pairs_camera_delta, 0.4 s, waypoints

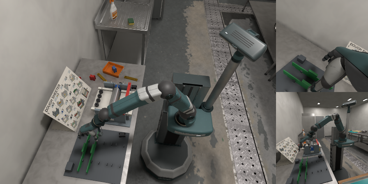R -305 285 1112, -6 79 61, -99 -11 5, 61, tips 15 -5 124, 15 98 125, 6 43 74. Base. Camera 1305, 2 -59 -80

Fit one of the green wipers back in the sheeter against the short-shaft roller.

position x=-2 y=+56 z=+58 rotation rx=-0.1 ry=+0.0 rz=+0.0 grip=-31 thumb thumb_x=+0 thumb_y=+22 thumb_z=+0 index index_x=+0 index_y=-22 index_z=+0 middle middle_x=+0 middle_y=+0 middle_z=+0 | base forward=+0 left=+0 turn_left=+0.0
